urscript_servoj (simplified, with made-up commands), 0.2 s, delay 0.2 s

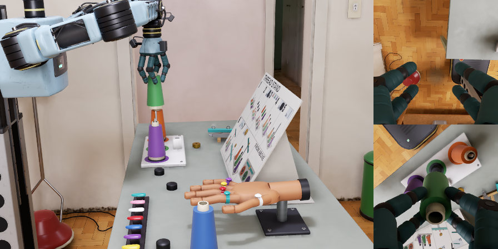R joints 105 20 -91 99 105 -93 26, 415 -12 251, 0 -1 -100, 60 80 -1, 22, tips 19 -19 130, 19 19 130, -19 18 130, -19 -18 130. L joints 139 79 -118 101 -78 108 -68, 408 421 310, 0 0 -100, 0 -100 0, 50, tips 19 33 131, 19 -33 131, -19 -33 131, -19 33 131. Torso joints 674. Base. Camera 443 -1504 510, 5 96 -27, 100 -6 -3
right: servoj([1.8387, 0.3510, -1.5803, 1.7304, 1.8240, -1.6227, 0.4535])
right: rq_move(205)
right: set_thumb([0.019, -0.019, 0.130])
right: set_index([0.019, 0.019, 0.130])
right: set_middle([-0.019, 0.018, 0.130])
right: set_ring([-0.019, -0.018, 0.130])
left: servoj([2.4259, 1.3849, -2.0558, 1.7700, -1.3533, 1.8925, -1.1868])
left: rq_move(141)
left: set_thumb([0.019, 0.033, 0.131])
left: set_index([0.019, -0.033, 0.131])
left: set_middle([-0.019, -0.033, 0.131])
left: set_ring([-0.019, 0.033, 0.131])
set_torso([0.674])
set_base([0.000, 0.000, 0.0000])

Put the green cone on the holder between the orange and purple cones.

right: servoj([1.7985, 0.3535, -1.6159, 1.7443, 1.7875, -1.5758, 0.4558])
right: rq_move(239)
right: set_thumb([0.019, -0.009, 0.126])
right: set_index([0.019, 0.003, 0.123])
right: set_middle([-0.019, 0.004, 0.124])
right: set_ring([-0.019, -0.004, 0.125])
left: set_ring([-0.019, 0.032, 0.131])
